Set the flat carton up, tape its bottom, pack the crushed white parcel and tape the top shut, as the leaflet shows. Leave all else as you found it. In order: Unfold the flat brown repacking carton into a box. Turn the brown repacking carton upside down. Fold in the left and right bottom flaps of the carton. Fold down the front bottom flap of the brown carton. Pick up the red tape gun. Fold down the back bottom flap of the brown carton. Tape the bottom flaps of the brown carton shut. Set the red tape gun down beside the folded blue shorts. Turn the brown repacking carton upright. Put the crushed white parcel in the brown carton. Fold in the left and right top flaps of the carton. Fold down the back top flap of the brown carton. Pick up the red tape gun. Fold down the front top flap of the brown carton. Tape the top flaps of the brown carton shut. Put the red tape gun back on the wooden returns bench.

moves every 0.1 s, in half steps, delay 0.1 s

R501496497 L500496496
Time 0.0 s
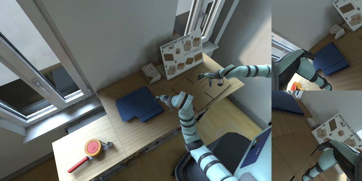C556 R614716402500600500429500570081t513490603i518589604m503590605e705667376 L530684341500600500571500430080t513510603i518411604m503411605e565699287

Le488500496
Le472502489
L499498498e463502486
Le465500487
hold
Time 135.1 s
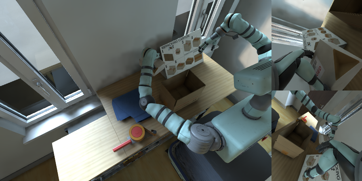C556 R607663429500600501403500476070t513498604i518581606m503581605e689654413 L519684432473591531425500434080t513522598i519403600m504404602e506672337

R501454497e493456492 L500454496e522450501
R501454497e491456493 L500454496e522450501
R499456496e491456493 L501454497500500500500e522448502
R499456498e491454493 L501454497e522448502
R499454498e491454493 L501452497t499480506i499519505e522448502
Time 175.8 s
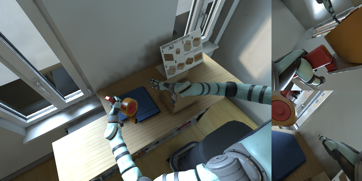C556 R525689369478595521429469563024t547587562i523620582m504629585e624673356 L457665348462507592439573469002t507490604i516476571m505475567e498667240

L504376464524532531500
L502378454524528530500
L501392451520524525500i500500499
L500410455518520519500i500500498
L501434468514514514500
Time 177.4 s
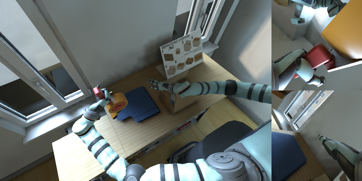C556 R524689369477595521429469563024t547587562i523620582m504629585e623671357 L458623334500471596413546514002t507490604i516475569m506475567e491648249

hold
B500497500
B500487499
B501473498
B502460498
R518494508 B502450497
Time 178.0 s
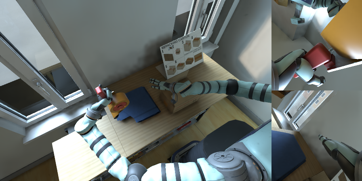C556 R528689371478595521429469563024t547587562i523620582m504629585e629671361 L461624337501471596413547515002t507490604i516475569m506475567e497648252

B502443497
B503440497
B503442497
B502447497
B501456497
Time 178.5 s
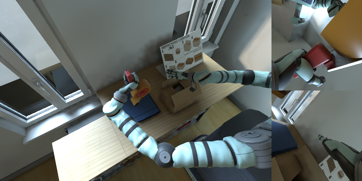C556 R557688389477595521430469564024t547587562i523620582m504629585e656671376 L491622356502472596413546515002t507490604i516475569m506475567e522649269

B501468498
B501482499
L495500491
hold
hold
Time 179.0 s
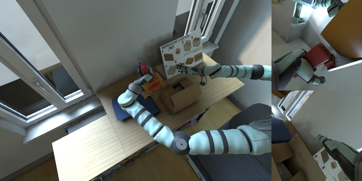C556 R571688397477595521430469564024t547587562i523620582m504629585e669671383 L505622364502472596413546516002t507490604i516475569m506475567e535649277

hold
L514490503498500501500
hold
hold
hold
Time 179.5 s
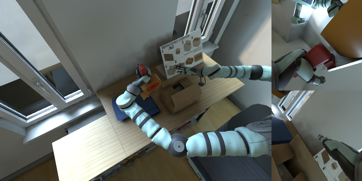C556 R570688396477595521430469564024t547587562i523620582m504629585e669671383 L503623364502472596413546516002t507490604i516475569m506475567e535648277

hold
R501502497 L503500497
R504514500e498518501 L506512500e501526508
R507532502e497538503 L508528504e500548511
R505544502e496550506 L506542504e497556510
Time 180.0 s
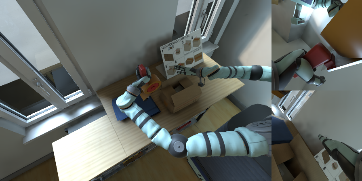C556 R569690396477595521430469564024t547587562i523620582m504629585e669672383 L503625363502472596413547516002t507490604i516475569m506475567e535651277

R503542501e493548505 L503540501e498554505
R502532499500500500500e491544505 L503530497e497550503
R503516497e491536505 L506514493e496538501
R505500496e493516505 L508498493e499520503
R505492496
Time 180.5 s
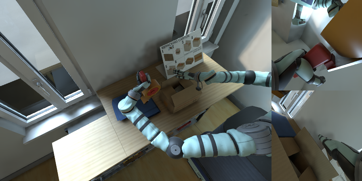C556 R569701397478595521430470564024t547587562i523620582m504629585e668685385 L503636364502472596413547516002t507490604i516475569m506475567e534665277

hold
hold
hold
hold
hold
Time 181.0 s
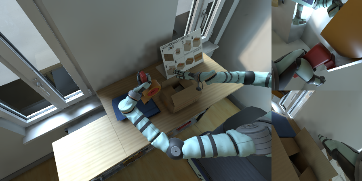C556 R570701396477595521430469564024t547587562i523620582m504629585e668686385 L503635363502472596413546516002t507490604i516475569m506475567e534665277

hold
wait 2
Lt509500501i500498496m499499494
Lt510494501
hold
Lt506495500
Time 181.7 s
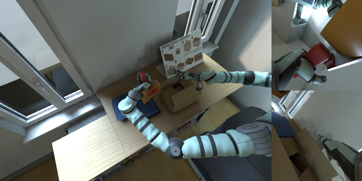C556 R570701396478595521430469564024t547587562i523620582m504629585e668686385 L503635363502472596413547516003t513490604i516474568m505474567e534665277

hold
Lt502499500
Lt500500501
hold
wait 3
Le496490501
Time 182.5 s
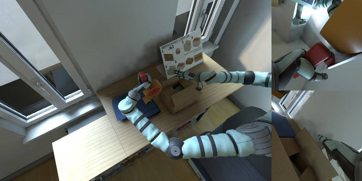C556 R570701396478595521430469564024t547587562i523620582m504629585e668686385 L503635363502472596413546516001t516488605i516473568m505474566e534665277

Le494472496
Le492460495
Le493456494
Le496458495
Le497460499
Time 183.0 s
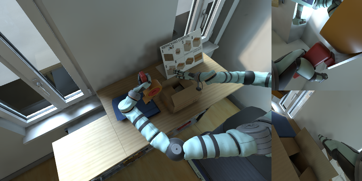C556 R570701396478595521430469564024t547587562i523620582m504629585e668686385 L503635363502472596413547516001t516488605i516473568m505474566e533658275

Le496462506
Le496464508
Le497466510
Le498468511
R504500499 L504490499500500494500
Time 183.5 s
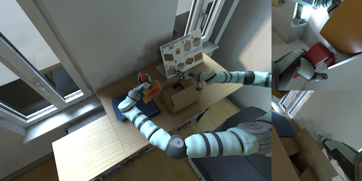C556 R570701396478595521430469564024t547587562i523620582m504629585e668686385 L503635363502471596413547516001t516487605i516473568m505474566e532647275

R506510498 L502486499501500487500
R506518500 L499484498505498479500
R504524500501500502500 L499482496506498475500
R504532500 L499480498506500475500
R506534498 L499482498506500476500
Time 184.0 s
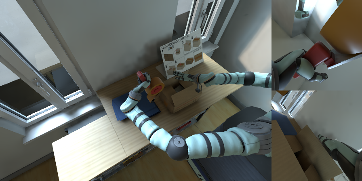C556 R570706396477595521430469564024t547587562i523620582m504629585e669687385 L502633363497468595421560517001t516487605i516473568m505474567e532644274

R506528498 L502488499503498484500
R505522496 L504492499502498493500
R506516493500500500500i500498503m500499501 L504492499501500497500
R508514488500500500500m500499501
R510512486500500500500m500499502 L505496502
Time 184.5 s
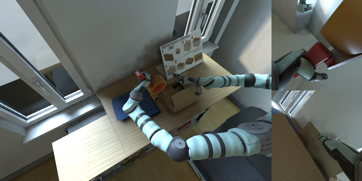C556 R570712395475594522431466564028t547587562i523626574m504631583e671690383 L501631363493466594427566518001t516488605i516473568m505474567e533645273

R513510483i500494508 L510496505
R514508480499500498500i500492510m500498503 L523492511498500501500
R513508478502500499500i500492511e503508497 L541488519497500503500
R513510478503500501500i500492510m500496506 L564484530496500506500
R514512480503500503500i501491511 L585484541493500511500
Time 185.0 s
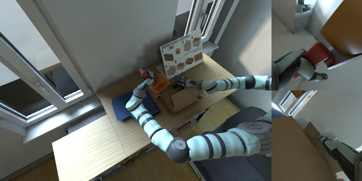C556 R573713390472593525432463563029t547587562i522625575m503632582e673694382 L507630366494467594426565517001t516488605i516473568m505474567e533643271

R512514481507500506500m500495507 L602484550492502514500
R511516483507500508500i500490511m500494507 L612484555490502514500
R509518484507500508500i500490510m500494507 L617486557489502517500
R510522486507500508500i499491509m500494506 L621490558490502519500
R508522488507500508500 L622494559488500519500e494494530
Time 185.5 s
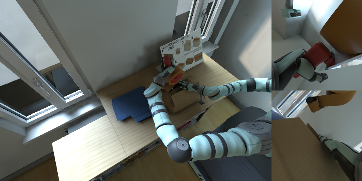C556 R574716386465588532436452560023t547587562i523619583m504627589e676698380 L536628381498473596417554513001t516488605i516473568m505474567e533640271

R508522488504500505500m500498502 L622498559488500519500
R508520488503500501500i499495505 L622502559488502519500
R508518488m500501499 L620504560486502520500
R508518488m500501499 L620508560486502520500
R509518490497500497500t501499501i499496504m500501498 L620514558487500522500
